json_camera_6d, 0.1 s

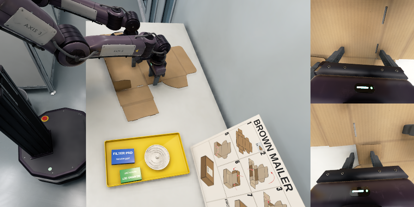R -11 -122 945, -16 54 83, -37 -81 45, 49. L -133 -248 1011, -14 53 83, -35 -81 46, 110. Base. Camera 1589, 16 -54 -83
{"right": {"position": [-0.011, -0.122, 0.945], "rotation": [-0.916, 0.237, -0.324, -0.370, -0.811, 0.453], "gripper": 0.049}, "left": {"position": [-0.133, -0.248, 1.011], "rotation": [-0.925, 0.231, -0.301, -0.353, -0.814, 0.462], "gripper": 0.110}, "base": [0.000, 0.000, 0.000]}

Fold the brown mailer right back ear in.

{"right": {"position": [-0.008, -0.122, 0.939], "rotation": [-0.917, 0.236, -0.323, -0.369, -0.809, 0.457], "gripper": 0.050}, "left": {"position": [-0.136, -0.242, 1.020], "rotation": [-0.925, 0.229, -0.302, -0.353, -0.813, 0.463], "gripper": 0.110}, "base": [0.000, 0.000, 0.000]}
